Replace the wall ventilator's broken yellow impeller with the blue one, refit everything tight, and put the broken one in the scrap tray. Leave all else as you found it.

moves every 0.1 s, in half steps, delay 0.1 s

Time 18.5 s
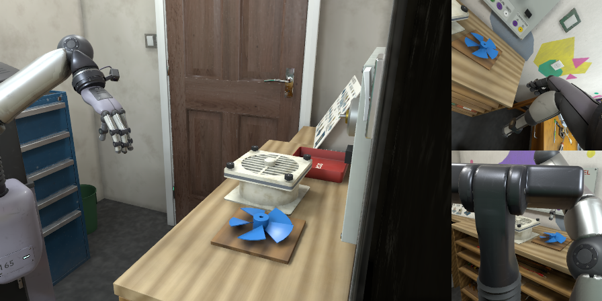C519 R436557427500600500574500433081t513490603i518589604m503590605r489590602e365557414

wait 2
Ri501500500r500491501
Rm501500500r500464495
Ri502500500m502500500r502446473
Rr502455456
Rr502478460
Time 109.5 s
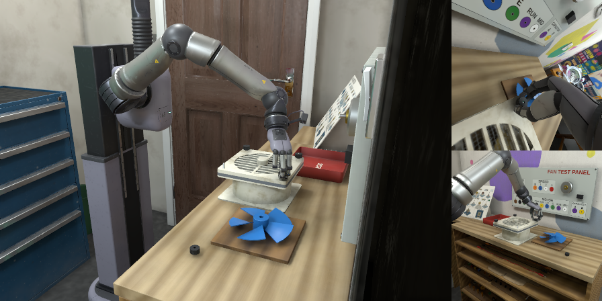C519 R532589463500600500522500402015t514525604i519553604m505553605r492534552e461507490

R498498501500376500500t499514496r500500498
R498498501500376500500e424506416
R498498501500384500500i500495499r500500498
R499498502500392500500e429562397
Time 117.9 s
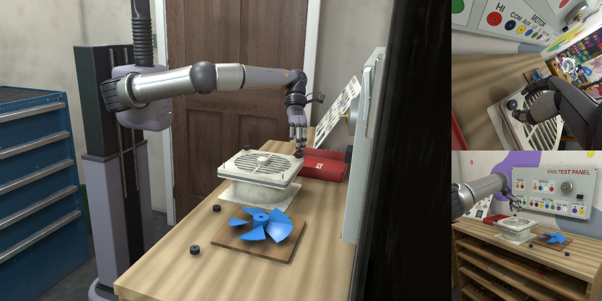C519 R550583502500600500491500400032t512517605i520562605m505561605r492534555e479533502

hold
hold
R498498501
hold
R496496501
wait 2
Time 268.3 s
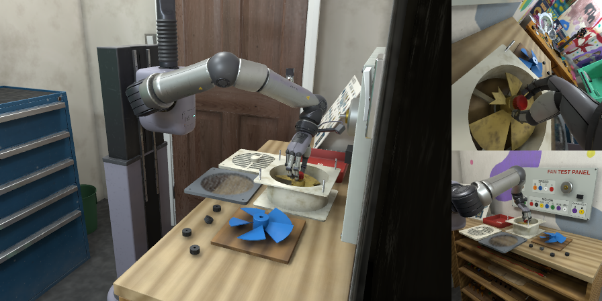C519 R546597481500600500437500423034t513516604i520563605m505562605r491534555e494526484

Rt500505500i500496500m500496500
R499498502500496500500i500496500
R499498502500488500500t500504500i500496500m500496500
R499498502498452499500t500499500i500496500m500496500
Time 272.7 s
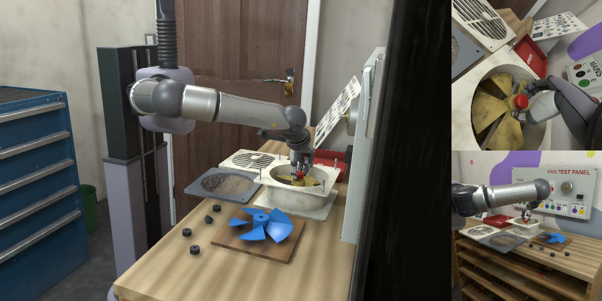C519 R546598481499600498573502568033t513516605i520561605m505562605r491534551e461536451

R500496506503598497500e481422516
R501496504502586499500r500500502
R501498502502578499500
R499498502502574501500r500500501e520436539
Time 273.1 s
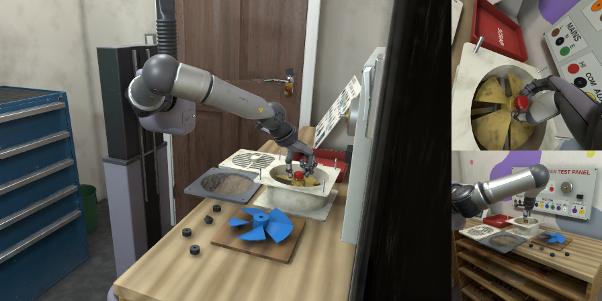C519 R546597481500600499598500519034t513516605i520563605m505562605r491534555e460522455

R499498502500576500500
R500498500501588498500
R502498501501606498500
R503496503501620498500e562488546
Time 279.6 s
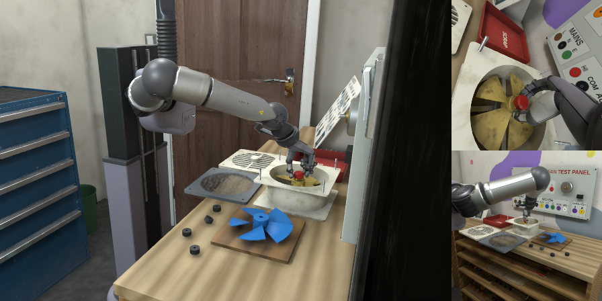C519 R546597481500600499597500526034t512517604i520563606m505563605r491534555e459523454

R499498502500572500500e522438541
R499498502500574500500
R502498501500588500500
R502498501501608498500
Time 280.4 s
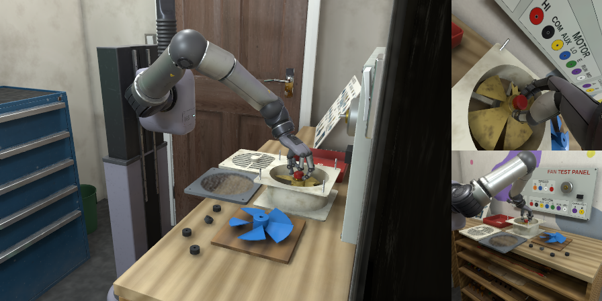C519 R546597481500600500555500416034t512517604i520563606m505563605r491534555e476513471

R499498504500632500500e575526565
R499498504500632500500
R499500504500630500500e563550549
R499498504498630499500
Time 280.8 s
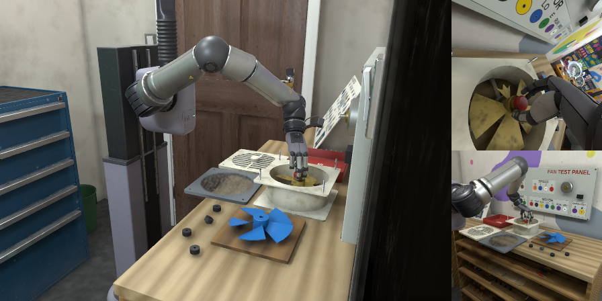C519 R547597481500600500476500403034t512517604i520563606m505563605r491534555e489518482

R497498503499598502500
R497498503499554502500
hold
hold
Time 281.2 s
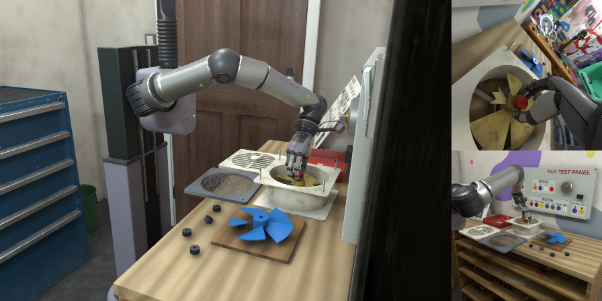C519 R546597481500600500437500423034t512517604i520563606m505563605r491534555e494524486

hold
Rt501502500i500497500m500498500
R500498500501496498500t501505500i500493500m500495500
hold
R500498500500488500500t500504500i500494500m500495500e496498493
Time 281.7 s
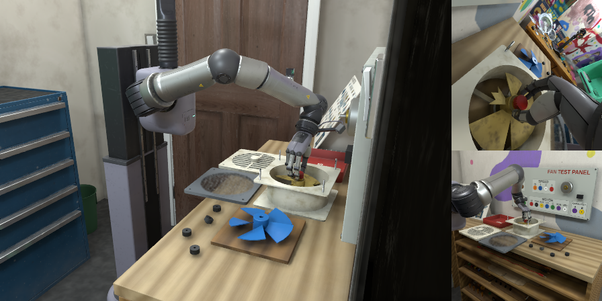C519 R546597481500600500438500422028t513519604i520559606m505560605r491534555e494524486

R499498502498452499500t500499500m500495500
R499498502498410499500t500504499i499496499m500498499e464460471
R498496501500380500500t501510497i499494498m500497498r500500498
R499496502500370500500t501513497i499494498m500497498e439454450
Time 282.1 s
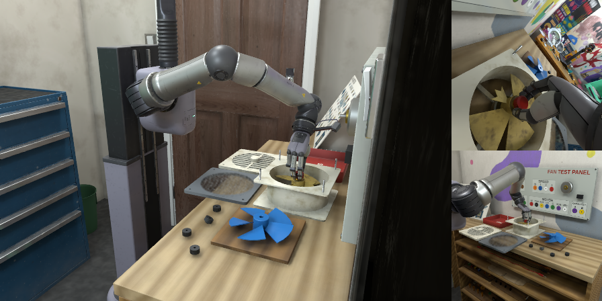C519 R547597481500600500468500405023t513520604i520555606m505556605r491534555e489518482

R499496502500368500500t500514497i499494498m500496499r500500498
R498496501500368500500t500513497m500496499r500500498e425474433
R497496503500366500500t500514496i499493498m500495498r500500498
R498498501500366500500r500500498
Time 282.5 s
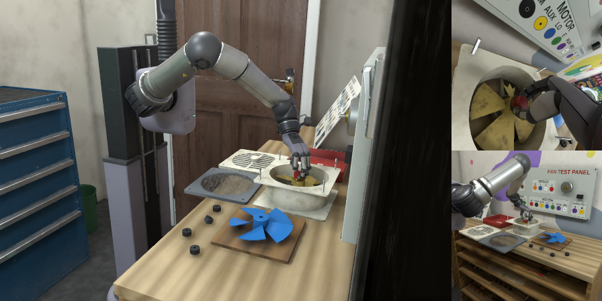C519 R547597481500600500548500412021t514522604i520555605m505556605r491534552e476513471

R498498501500368500500i499492498r500500498e420512430
R498498501500372500500
R498498501500392500500t499512497r500501498
R499498502500414500500e466518472
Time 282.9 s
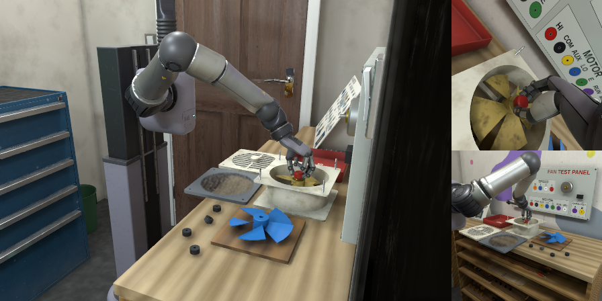C519 R546597481499600500597501475021t513523604i521556606m505557605r491534550e464515461

R500496500501428498500
R500498500501430498500m500493498r500501498e476558458
R500498500500424500500
R500498500500418500500
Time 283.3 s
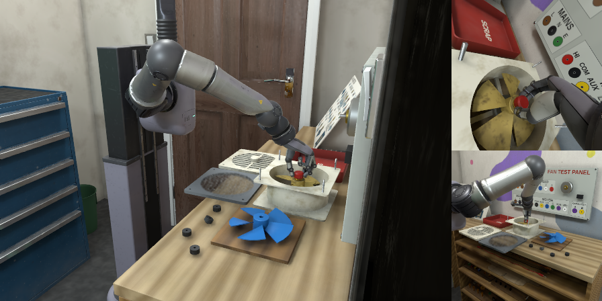C519 R546597481500600500598500522021t512522604i521555606m505556605r491535548e459523454

R500498500500406500500
R500498500500394500500
R500498500500382500500e550574506
R500498500500372500500
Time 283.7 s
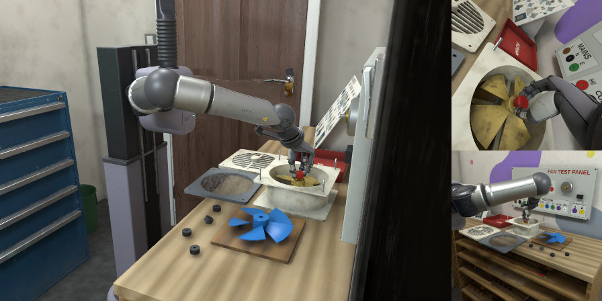C519 R546597481499600499569501572021t512522604i521555606m505556605r491536547e463538451

R499500502500368500500
R499500502500366500500
R499500502500366500500t502512497m500494498
R501498502500366500500
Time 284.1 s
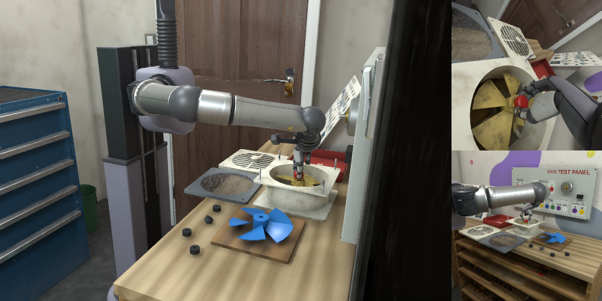C519 R546597481500600499495501600021t512523604i521555606m505556605r491536547e480544461

R499496504500394500500
R499494504499438502500
R499490502
R499486502
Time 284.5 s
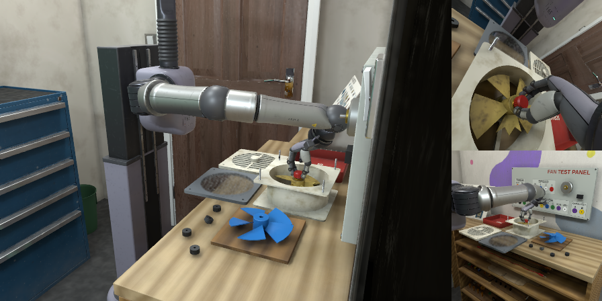C519 R546597481500600501442499582021t513522604i521555606m505556605r491536547e490545472

R499480502
R498476501498500499500
R498476501
R499478502
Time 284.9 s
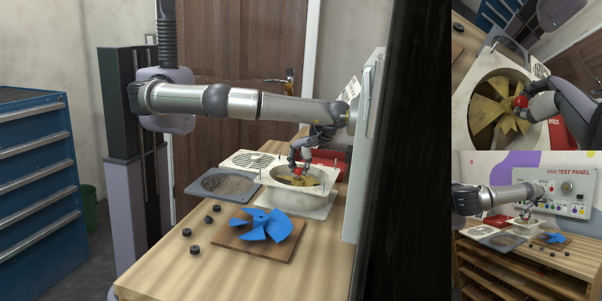C519 R546593481500600500441500581021t513522604i521555606m505556605r491536547e490543472

R499484502
hold
hold
hold
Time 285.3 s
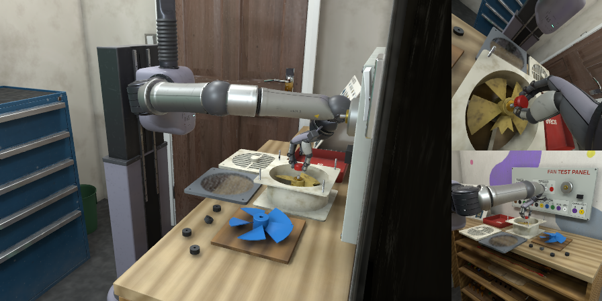C519 R546591481500600500441500581021t513522604i521555606m505556605r491536547e490542472

R499486502
R499474502
R499464504e500494500
R496460499500506500500e491490493
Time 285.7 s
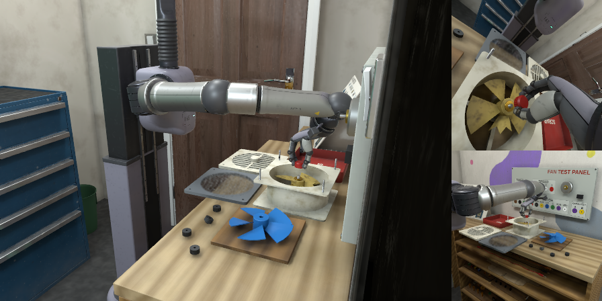C519 R547588481500600500441500581021t513522604i521555606m505556605r491536547e490541472

R487458473500540500500
R474458443500576500500
R463468417500602500500
R456478405501610498500
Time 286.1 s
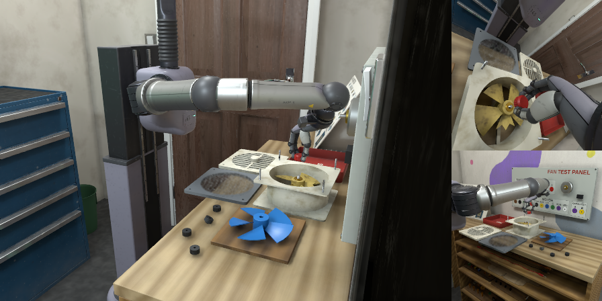C519 R543581473500600499475501597021t513522604i521555606m505556605r491536547e479538461

R457488401501612498500
R456494398500614500500e367502434
R456496398500614500500
R456496396500612500500t502513497
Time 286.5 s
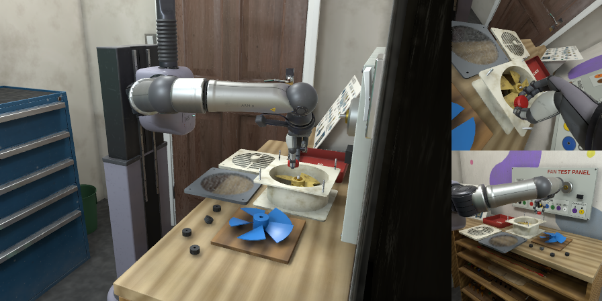C519 R535580454500600499544501590021t513522604i521555606m505556605r491536547e456537449

R456496396501608498500
R454498396501604498500
R453498392500592500500
R454500390500578500500
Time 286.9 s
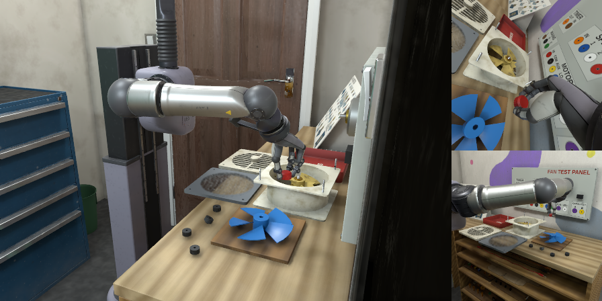C519 R527580435500600500589500545021t513522604i521555606m505556605r491536547e437537445

R454504390500560500500
R455512392500542500500
R459530401500526500500
R464550413500516500500e503524497
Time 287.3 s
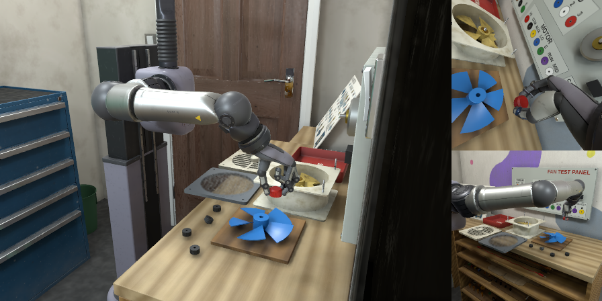C519 R519582415500600500599500516021t513522604i521555606m505556605r491536547e432539445

R470578429
R477598442
R480612453
R482614460
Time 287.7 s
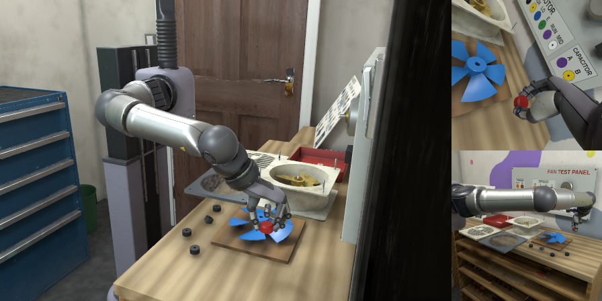C519 R514598403500600501599500513021t513522604i521555606m505556605r491536547e435545444

R489592474
R495564488498502499500
R499536498
R499520502
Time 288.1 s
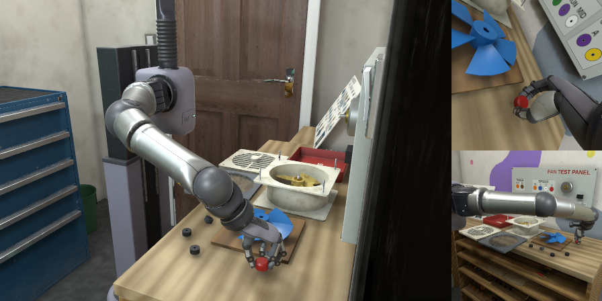C519 R513612399500600500599500512021t513522604i521555606m505556605r491536547e439549444

R499510504
R499504502
R499502502
hold
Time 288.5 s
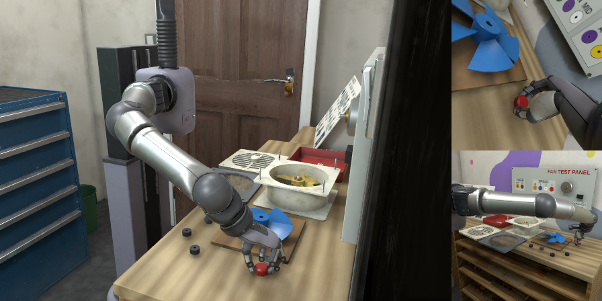C519 R512614399500600500599500512021t513522604i521555606m505556605r491536547e439550444

hold
Rt501507498i499496499m500497499
R499498502t500501500i500500501m500499500
R499494502t500498500i500502500m500502500
R499488502t500498500i500503500m500503500
R501478502t500497500i500504499m500504500
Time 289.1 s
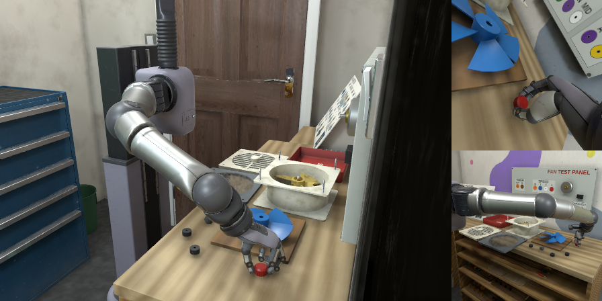C519 R512614399500600500599500512024t513520605i521556606m505557605r491536547e439550444

R501464504t500493500i500509500m500508500r500499502
R505432518t500490500i500512500m500510500r500499504
R512400532500502500500i499509500r500498505
R517382544r500499505
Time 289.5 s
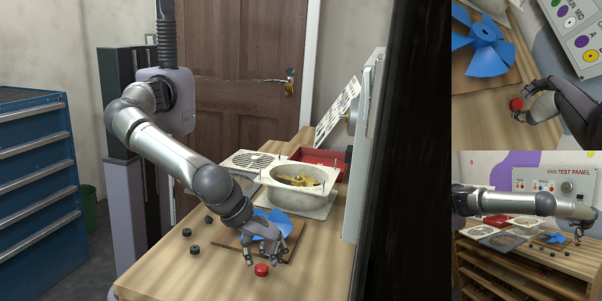C519 R513605401500600500599500512041t513513605i521566606m505566605r491535550e436546444

R519382551500504500500r500499504e468472504
R524398563501504498500r500500503
R529420575501504498500
R537446591501504498500
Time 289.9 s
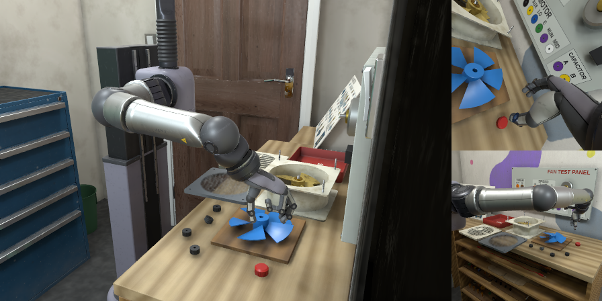C519 R517586410501600500600499510047t513510604i520569606m505569605r491534555e430541445

R543468607
R548484619501504498500
R549494624501504498500
R550498626501504498500
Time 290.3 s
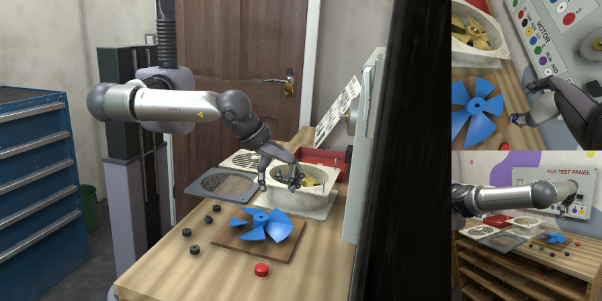C519 R525580429502600499600498507047t513509604i520569606m505569605r491534555e430538445

R550500626e529484502
R550498628501504498500
R550500628
R550500626501504498500
